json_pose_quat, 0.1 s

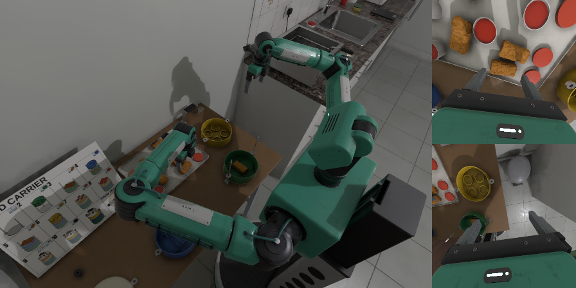R 524 -339 310, 0 0 -100, 0 -100 0, 110. L 573 75 66, 0 0 -100, 18 -98 0, 80. Base. Camera 93 538 1034, 36 -52 -78, -76 -65 8
{"right": {"position": [0.524, -0.339, 0.310], "rotation": [0.002, -1.000, 0.000, -0.002], "gripper": 0.110}, "left": {"position": [0.573, 0.075, 0.066], "rotation": [0.002, 0.996, 0.093, 0.001], "gripper": 0.080}, "base": [0.000, 0.000, 0.000]}

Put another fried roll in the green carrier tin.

{"left": {"position": [0.573, 0.076, 0.055], "rotation": [-0.003, 0.996, 0.089, 0.001]}}
